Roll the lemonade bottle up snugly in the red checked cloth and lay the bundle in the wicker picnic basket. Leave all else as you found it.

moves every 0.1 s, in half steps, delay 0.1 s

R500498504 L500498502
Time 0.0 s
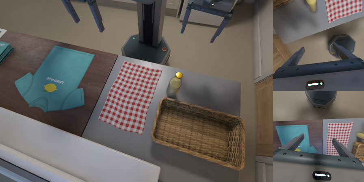C566 R441596374500600500587500451128e395541445 L563615368500600500413500549128e635550414

B504500502
B513501508
B527503516
B540504523
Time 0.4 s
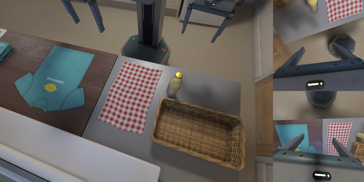C566 R442595371500600500588500453128e394541442 L564615367500600500412500547128e635550413

L498502496 B549505528
B554505531
B554506532
B551505530
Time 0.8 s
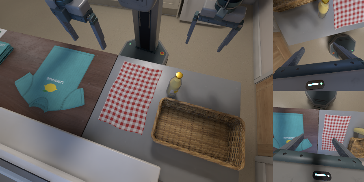C566 R445596346500600501592500460128e393541416 L568615352500600500408500540128e635550405

B543505526
B533503519
B519502512
hold
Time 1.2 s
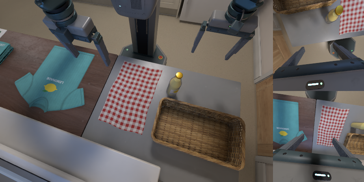C566 R450596327500600501594500466128e393541391 L572616341500600501406500534128e636550399

hold
hold
hold
hold
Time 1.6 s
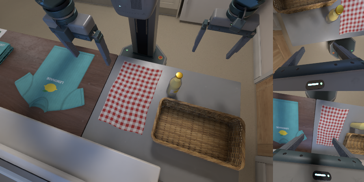C566 R451595328500600500594500466128e393541389 L572615342500600500406500533128e636550399

hold
hold
hold
hold
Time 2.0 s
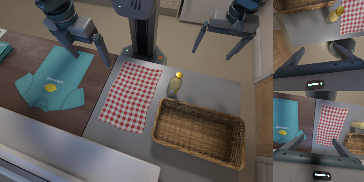C566 R451596327500600500594500466128e393541388 L572615341500600500406500533128e635550398

hold
hold
R498506516500510500494 L514512501496504504496
R497510530500518498500 L528526501491506505500
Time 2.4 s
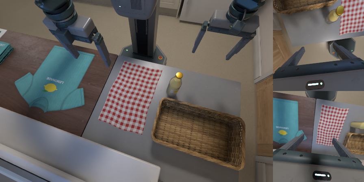C566 R451596327500600500594500466128e393541389 L572615341500600500406500533128e635550398

R496514540500524498492 L538538502487508509494e546608523
R496512538500522498500 L536538500487508507500e537582530
R494512534502520498500 L532536499489510507500e526540543
R493512529502520498500 L532534499489510505500e514496554
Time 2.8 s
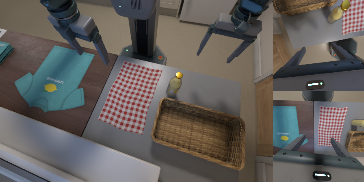C566 R451598332501600500589500455114e389541391 L578621341495600494407498538118e642564402

R495512530502518498500 L532534501489508505500e511474566
R496514534500522498493 L540538502487508507494e504452577
R495518546500528496500 L552554501483512512500e500444595
R494522556500536496492 L562564498478516516495e502458601
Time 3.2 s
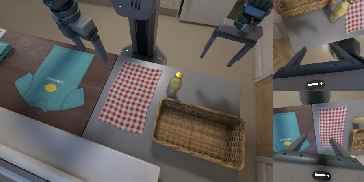C566 R450601337502600501583499445107e386540393 L584628340490599488410496543112e644562412

R491526565502542496500 L553566493472520517500
R493530570502546496493 L531556489470520517500
R493532570503546494500 L493540485470520517500
R493532570503546494492 L458520480472520517500
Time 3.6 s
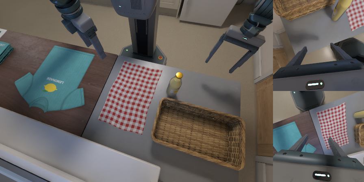C566 R449606347504600501568498426092e379539398 L592638339478594476416494553107e645557428

R491530571503546494500e462488536 L418498475474520517500
R491530571503548494492e466484539 L390482470474522517500
R491532571502548496500 L372474471472522519500
R493532572502548496493 L365468468472522519500
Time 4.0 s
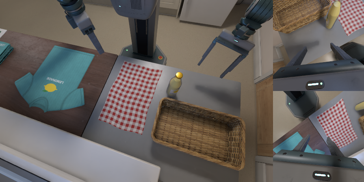C566 R448611359507600500546497411076e372537404 L579639334466587465423495564107e647562429

R493532572502548496500 L363466468472520519500
R493530572503548494492 L366466470472520519500
R491530569503546494500 L382472476476518518500
R491530569503546494492e476486538 L405476482480516514500
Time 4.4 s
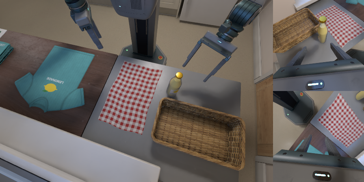C566 R447617370509600499519497402061e367535410 L557634329452577457432498573107e647569419

R491532569503546494500 L441484488487510509500
R493532572502548496492 L470490495
R493532572502548496500
R493530570502546496495
